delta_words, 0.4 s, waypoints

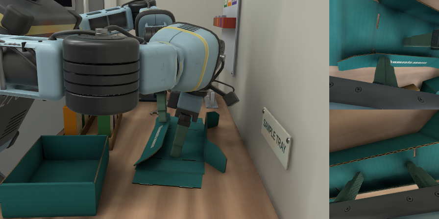R 35 269 690, -23 97 3, -11 0 -99, 95. L 0 248 808, 8 93 -36, -14 -35 -93, 0. Base. Camera 1124, 0 27 96, 100 -2 0

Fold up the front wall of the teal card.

R down 22 tipaway 0 open 1 L right 8 down 32 near 1 tipaway 1 tipleft 1 open 5 B500500500
